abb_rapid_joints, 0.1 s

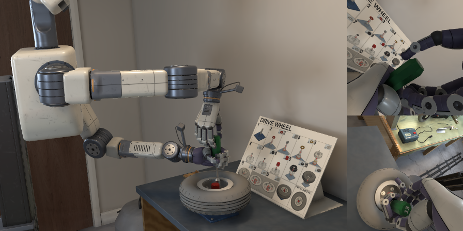R joints 88 11 -97 68 95 -99 -165, 586 -50 1107, 26 23 -94, -71 -62 -35, 39, tips 15 20 124, 21 74 126, 4 74 125, -13 74 122, -28 77 109. L joints 19 6 -40 79 48 -4 60, 601 -106 1053, 23 -97 -3, -97 -23 5, 11, tips 15 -7 125, 19 -32 83, 6 -33 82, -9 -30 79, -18 -32 71. Torso joints 882. Base. Camera 85 -1429 1562, 24 94 -24, 96 -26 -6
T_ROB_R: MoveAbsJ [88.0,11.2,-96.9,67.5,95.4,-98.7,-164.8], vmax, fine, tool0;
T_ROB_R: g_MoveTo 39.1;
T_ROB_R: Set_thumb [15.4,19.9,124.3];
T_ROB_R: Set_index [21.4,73.9,125.7];
T_ROB_R: Set_middle [3.7,74.1,125.3];
T_ROB_R: Set_ring [-12.6,74.2,121.6];
T_ROB_R: Set_little [-27.5,76.7,109.5];
T_ROB_L: MoveAbsJ [19.1,6.1,-39.7,79.2,48.5,-4.5,59.5], vmax, fine, tool0;
T_ROB_L: g_MoveTo 10.6;
T_ROB_L: Set_thumb [15.0,-7.1,124.7];
T_ROB_L: Set_index [19.4,-31.9,82.6];
T_ROB_L: Set_middle [5.6,-33.4,82.3];
T_ROB_L: Set_ring [-9.0,-30.4,78.9];
T_ROB_L: Set_little [-18.2,-32.4,71.3];
Set_torso [881.6];
Set_base [0.0,0.0,0.0];

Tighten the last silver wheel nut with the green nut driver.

T_ROB_R: MoveAbsJ [87.9,11.1,-96.9,67.4,95.4,-98.7,-164.9], vmax, fine, tool0;
T_ROB_R: g_MoveTo 39.3;
T_ROB_R: Set_thumb [15.5,20.0,124.3];
T_ROB_R: Set_index [21.4,74.3,125.7];
T_ROB_R: Set_middle [3.8,74.6,125.3];
T_ROB_R: Set_ring [-12.6,74.0,121.6];
T_ROB_R: Set_little [-27.5,76.8,109.5];
T_ROB_L: MoveAbsJ [19.1,6.1,-39.7,79.3,48.5,-4.5,59.5], vmax, fine, tool0;
T_ROB_L: g_MoveTo 10.4;
T_ROB_L: Set_thumb [15.0,-7.3,125.0];
T_ROB_L: Set_index [19.4,-32.2,82.6];
T_ROB_L: Set_middle [5.6,-33.2,81.7];
T_ROB_L: Set_ring [-9.2,-30.8,77.3];
T_ROB_L: Set_little [-18.0,-32.7,72.1];
Set_base [-0.2,0.0,0.0];
